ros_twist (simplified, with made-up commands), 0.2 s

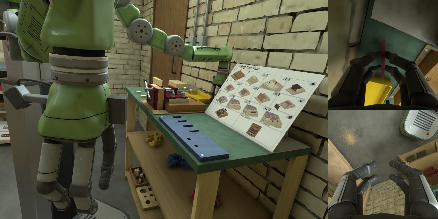R 469 -384 962, -1 0 -100, -35 94 0, 27, tips 18 -22 147, 18 22 147, -18 22 147, -18 -22 147. L 497 590 898, 0 1 -100, -43 -90 -1, 1, tips 18 8 146, 18 -9 146, -18 -9 146, -18 9 146. Base. Camera 646 -554 1153, -37 88 -29, 91 40 8

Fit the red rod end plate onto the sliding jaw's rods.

right_twist: {linear: {x: 0.000, y: 0.000, z: 0.000}, angular: {x: 0.00, y: 0.00, z: 0.00}}
right_gripper: {position: 0.027}
right_thumb: {thumb_x: 0.000, thumb_y: 0.000, thumb_z: 0.000}
right_index: {index_x: 0.000, index_y: 0.000, index_z: 0.000}
right_middle: {middle_x: 0.000, middle_y: 0.000, middle_z: 0.000}
right_ring: {ring_x: 0.000, ring_y: 0.000, ring_z: 0.000}
left_twist: {linear: {x: -0.155, y: -0.034, z: 0.129}, angular: {x: -0.01, y: 0.00, z: -0.40}}
left_gripper: {position: 0.000}
left_thumb: {thumb_x: 0.000, thumb_y: 0.000, thumb_z: 0.000}
left_index: {index_x: 0.000, index_y: 0.000, index_z: 0.000}
left_middle: {middle_x: 0.000, middle_y: 0.000, middle_z: 0.000}
left_ring: {ring_x: 0.000, ring_y: 0.000, ring_z: 0.000}
cmd_vel: {linear: {x: 0.000, y: 0.000}, angular: {z: 0.00}}
